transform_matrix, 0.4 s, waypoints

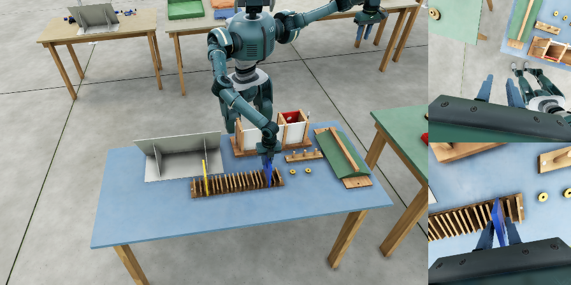R 595 -258 125, 0 0 -100, 34 94 0, 26. L 431 380 529, 0 0 -100, -30 -95 -1, 30. Base. Camera 1364 -875 1203, -66 29 -69, 45 89 -5
right matrix: -0.942 0.337 -0.003 0.595 0.337 0.942 0.003 -0.258 0.004 0.002 -1.000 0.125; gripper: 0.026
left matrix: 0.953 -0.302 0.003 0.431 -0.302 -0.953 0.005 0.380 0.002 -0.005 -1.000 0.529; gripper: 0.030
base: 0.000 0.000 0.000

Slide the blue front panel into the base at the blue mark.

right matrix: -0.941 0.337 -0.001 0.595 0.337 0.941 0.003 -0.258 0.002 0.002 -1.000 0.124
